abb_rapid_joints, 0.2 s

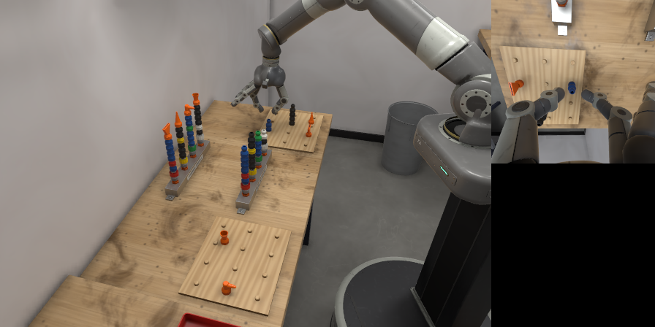R joints 47 54 -8 74 -6 60 -51, 485 -532 117, 4 -1 -100, 92 -40 4, 30, tips 0 -27 175, 30 125 157, 0 25 178, -30 125 157. Torso joints 804. Base. Camera 708 776 840, -8 -80 -60, -99 12 -2
MoveAbsJ [47.2,53.8,-7.9,73.9,-5.8,59.8,-50.8], vmax, fine, tool0;
g_MoveTo 29.6;
Set_thumb [0.0,-27.4,175.3];
Set_index [30.3,124.7,156.9];
Set_middle [0.0,25.5,177.7];
Set_ring [-30.3,124.6,156.6];
Set_torso [804.1];
Set_base [0.0,0.0,0.0];

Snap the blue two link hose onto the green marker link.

MoveAbsJ [49.2,57.5,-7.6,70.7,-5.2,58.4,-51.9], vmax, fine, tool0;
g_MoveTo 29.5;
Set_thumb [0.0,-27.6,175.3];
Set_index [30.3,124.6,157.1];
Set_middle [0.0,24.8,177.5];
Set_ring [-30.3,124.2,156.9];
Set_base [-0.1,0.0,0.0];
